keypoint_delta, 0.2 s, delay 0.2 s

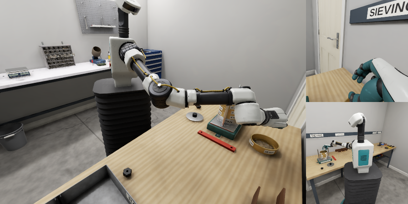R 504 343 501, 43 73 53, 90 -41 -16, 27, tips 15 25 124, 24 68 126, 6 68 125, -10 40 66, -21 39 59. Base. Camera 484, 0 45 89, 100 0 0

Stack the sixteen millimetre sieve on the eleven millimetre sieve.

R484530494497502499505498498t500500500i500500500m500500500l500500500 B500500500
